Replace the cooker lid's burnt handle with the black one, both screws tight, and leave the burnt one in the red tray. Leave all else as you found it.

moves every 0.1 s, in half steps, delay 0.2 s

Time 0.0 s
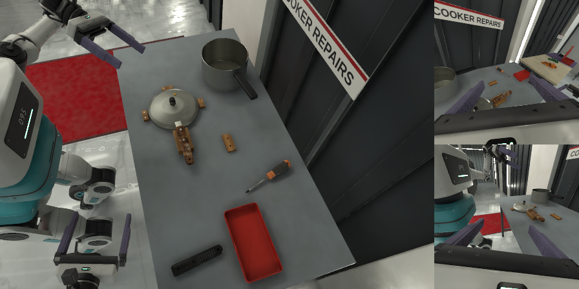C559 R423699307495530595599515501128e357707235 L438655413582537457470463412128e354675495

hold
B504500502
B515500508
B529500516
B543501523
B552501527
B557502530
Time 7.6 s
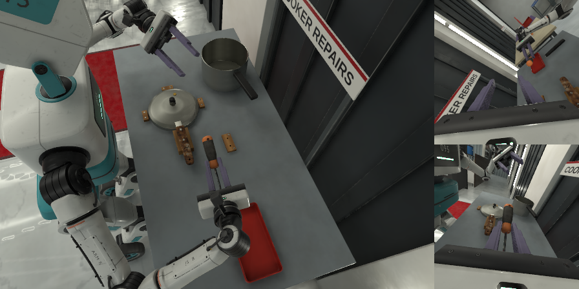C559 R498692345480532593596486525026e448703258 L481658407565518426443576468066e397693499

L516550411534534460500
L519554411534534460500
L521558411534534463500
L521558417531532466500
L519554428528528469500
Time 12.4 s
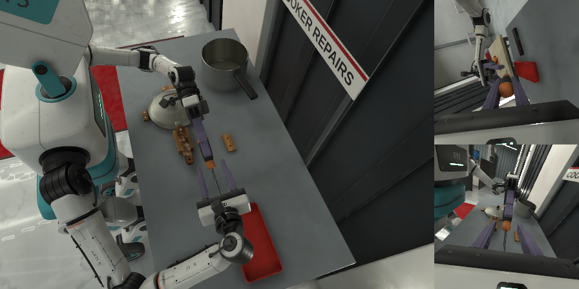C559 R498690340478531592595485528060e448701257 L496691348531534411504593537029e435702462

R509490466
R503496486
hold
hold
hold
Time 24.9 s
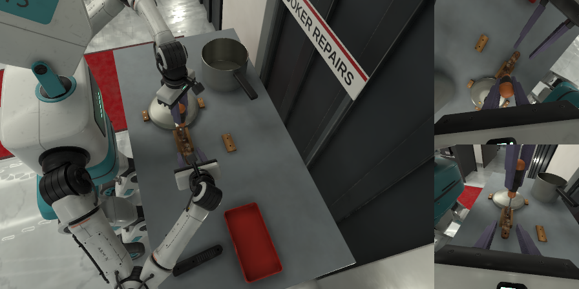C559 R479713365475557578595500530054e449706261 L472696388499600500459499409029e435623453

L500504500501386499500
L500502500501394499500e476466476
L500492500501434499500
L500482500500484500500
L500482500500544500500
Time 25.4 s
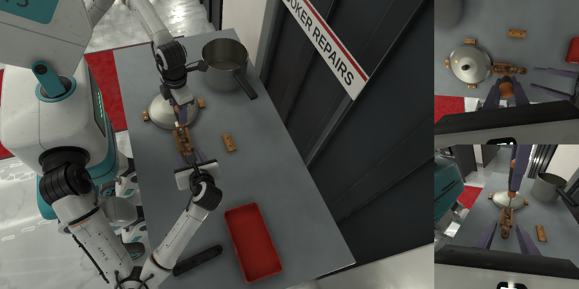C559 R479713365475557578595500530054e449706261 L472696388500600500559500419029e429614448

L500492500500594500500
L501500501500614500500
L501500501500616500500e521530518
L500500500500618500500
L499500499500618500500
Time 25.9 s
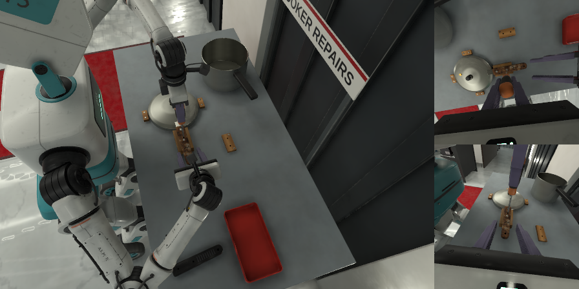C559 R479713365475557578595500530054e449706261 L472694388500600500514500401029e431618451

L500500500500616500500
L500500500500616500500
L500500500501618501500e514528506
L500500500501618501500
L500500497500618500500
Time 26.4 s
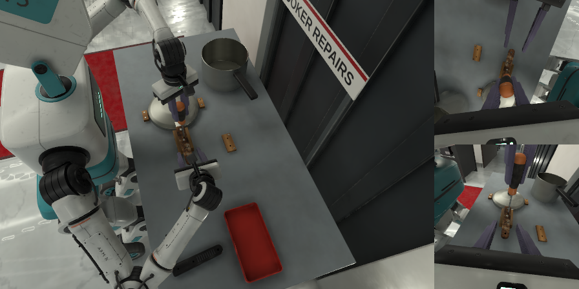C559 R479713365475557578595500530054e449706261 L472694388500600500417500444029e437627455

L501500499500618500500
L500500500500618500500e510522501
L500500500500618500500
L499500499500618500500
L499500501501618501500
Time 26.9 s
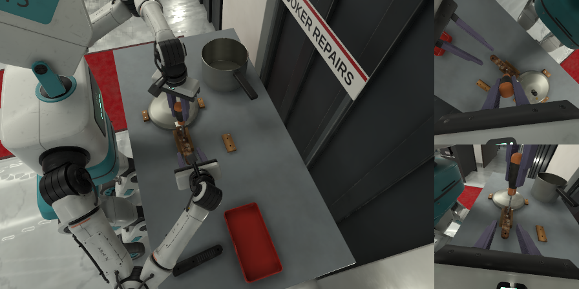C559 R479713365475557578595500530054e449706261 L472694388500600500413500550029e440634456

L499504501501618501500
L500506500500618500500e508522500
L500504500500618500500
L500504500501614499500
L500510500501596499500
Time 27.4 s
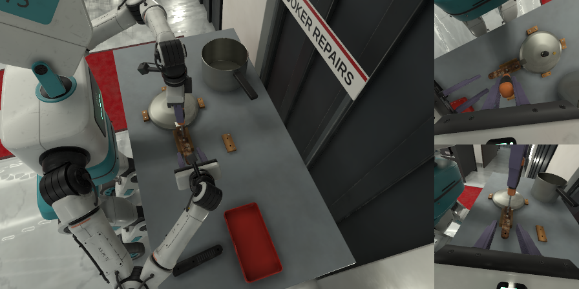C559 R479713365475557578595500530054e449706261 L472694388500600500508500600029e443642456

L500514500500574500500
L500510500500542500500
hold
hold
L500504500500452500500
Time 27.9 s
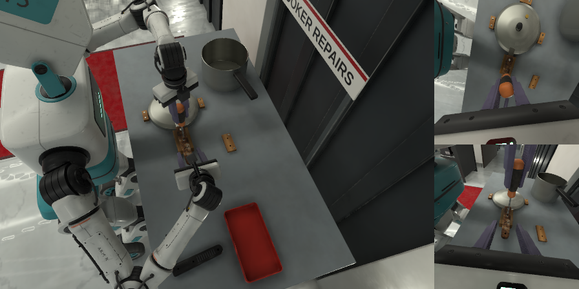C559 R479713365475557578595500530054e449706261 L472696388500600500576500565029e445647456

L500504500500404500500e494482503
L500504500500386500500
L500504500500384500500
L500504500500384500500
L501504501499384501500e490478504
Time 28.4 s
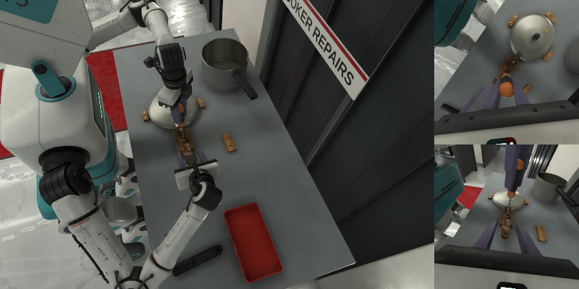C559 R479713365475557578595500530054e449706261 L472696388501600500530499595029e444644456

L501504501497384500500
L500504500500384500500
L499504499500384500500
L500504500500384500500
L500504500499384499500e487472499
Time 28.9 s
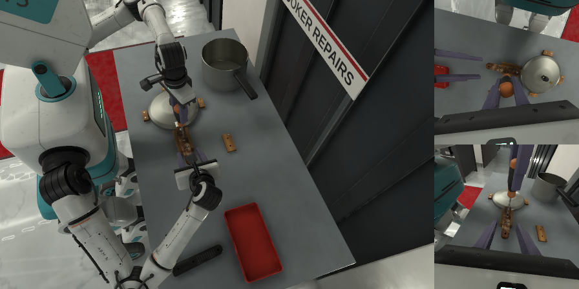C559 R479713365475557578595500530054e449706261 L472696388500600500430500572029e442638456

L500504500500384500500
L500504500500384500500
L500502500500384500500
L500502500501384499500e484466493
L500504500501384499500
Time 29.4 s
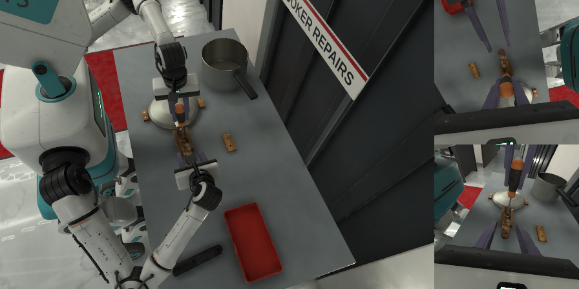C559 R479713365475557578595500530054e449706261 L472696388500600500404500472029e439631455

L500504500501386499500
L500502500500386500500
L500502500500386500500e479466487
L500502500501386499500
L500502500501386499500
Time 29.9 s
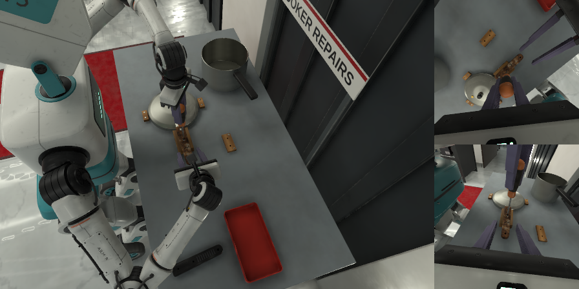C559 R479713365475557578595500530054e449706261 L472696388500600500480500402029e435623453

L500500500501394499500
L500490500500434500500
L500480500500486500500
L501482501500546500500
L501492501500594500500e514520514
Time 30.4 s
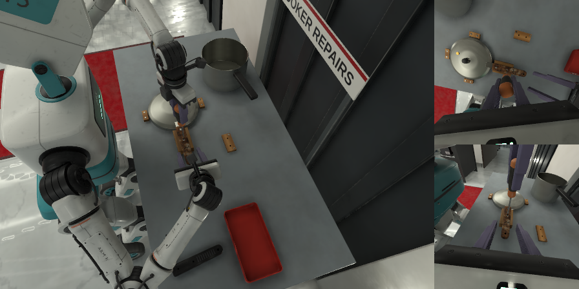C559 R479713365475557578595500530054e449706261 L472696388500600500566500425029e430615449

L500500500500614500500e518528516
L500500500500618500500
L500500500500618500500
L501500499500618500500
L501500499500618500500
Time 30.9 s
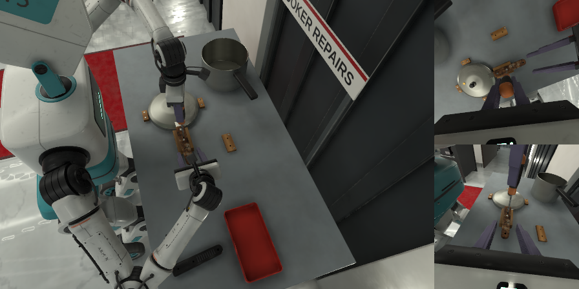C559 R479713365475557578595500530054e449706261 L472693388500600500492500400029e433621452

L500500500500616500500e513526507
L500500500500616500500
L499500499501618501500
L500500500501618501500
L500500500500618500500
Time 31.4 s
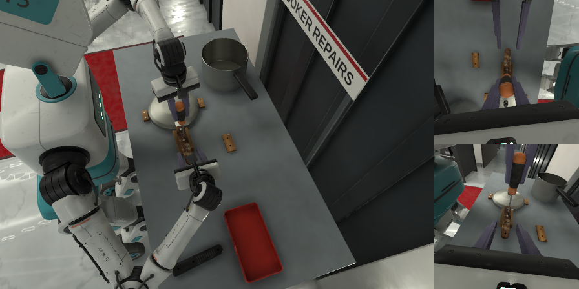C559 R479713365475557578595500530054e449706261 L472693388501600500407501463029e438629455

L500500500500618500500e510522504
L499500499501618501500
L499500499501618501500
L500500500500618500500
L500500500500618500500
